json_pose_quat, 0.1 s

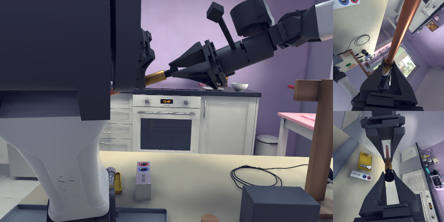R 302 182 287, 25 89 -39, 55 20 81, 23. L 318 261 255, 64 -64 -42, 66 18 73, 21. Camera -198 197 288, 98 0 -19, 1 -100 3
{"right": {"position": [0.302, 0.182, 0.287], "rotation": [0.062, -0.315, -0.772, -0.549], "gripper": 0.023}, "left": {"position": [0.318, 0.261, 0.255], "rotation": [0.537, 0.637, 0.552, 0.040], "gripper": 0.021}}

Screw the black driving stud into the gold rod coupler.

{"right": {"position": [0.302, 0.182, 0.288], "rotation": [0.066, -0.320, -0.769, -0.549], "gripper": 0.048}, "left": {"position": [0.319, 0.261, 0.256], "rotation": [0.537, 0.638, 0.550, 0.042], "gripper": 0.011}}
